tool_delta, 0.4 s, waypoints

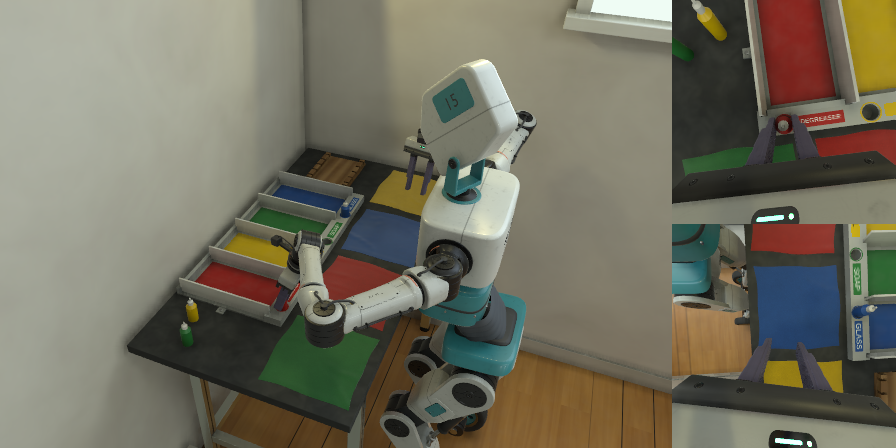R 282 1089 1658, -15 97 -22, -83 0 55, 46. L -144 1190 1216, -32 94 13, 38 0 92, 29. Base. Camera 2058, 1 60 80, 100 -1 0

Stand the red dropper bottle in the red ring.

L500500501500500500514 B500500500
